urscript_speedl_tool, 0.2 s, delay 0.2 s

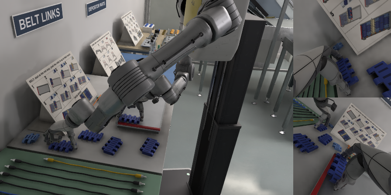R -40 673 1012, -13 99 0, -98 -13 17, 96, tips 9 -5 134, 26 107 136, 7 106 135, -11 47 60. L -323 709 832, -3 100 0, 98 3 -18, 104, tips 9 9 133, 26 -111 135, 6 -113 135, -11 -43 72. Base. Camera 729, 3 48 87, 100 -6 0

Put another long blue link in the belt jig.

speedl(in_tool([-0.001, 0.000, -0.002, 0.00, 0.00, 0.00]), a=5) # right
rq_move(15) # right
set_thumb([-0.001, -0.009, 0.005]) # right
set_index([0.000, 0.000, 0.000]) # right
set_middle([0.000, 0.000, 0.000]) # right
set_ring([0.000, 0.000, 0.000]) # right
speedl(in_tool([0.000, 0.000, 0.000, 0.00, 0.00, 0.00]), a=5) # left
rq_move(10) # left
set_thumb([-0.003, 0.029, -0.002]) # left
set_index([-0.002, -0.020, 0.000]) # left
set_middle([0.000, 0.020, 0.000]) # left
set_ring([0.000, 0.000, 0.000]) # left
set_base([0.000, 0.000, 0.00])
